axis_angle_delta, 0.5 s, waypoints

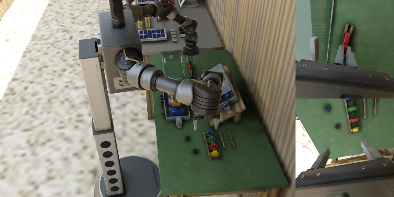R 397 -350 227, 0 0 -100, 99 -12 0, 89. L 550 468 49, 0 0 -100, 99 -12 0, 8. Base. Camera -2 -1370 1329, 9 76 -65, 98 -17 -5

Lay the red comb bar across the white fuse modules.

right position: 0.0 0.0 0.0
left position: -1.1 -2.2 5.6; gripper: 0.0
base: 0.0 0.0 0.0
